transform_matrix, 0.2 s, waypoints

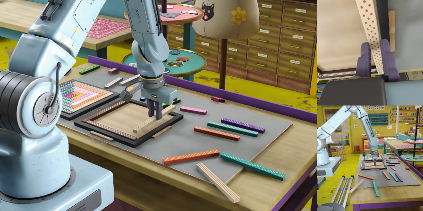R 523 51 775, 5 1 -100, 0 -100 -1, 15. Base. Camera -446 -706 1352, 73 55 -41, 60 -80 -1
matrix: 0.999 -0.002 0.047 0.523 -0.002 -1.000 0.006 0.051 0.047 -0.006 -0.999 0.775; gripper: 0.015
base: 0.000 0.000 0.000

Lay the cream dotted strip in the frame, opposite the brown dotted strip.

matrix: 0.999 -0.001 0.047 0.523 -0.002 -1.000 0.006 0.050 0.047 -0.006 -0.999 0.764; gripper: 0.000
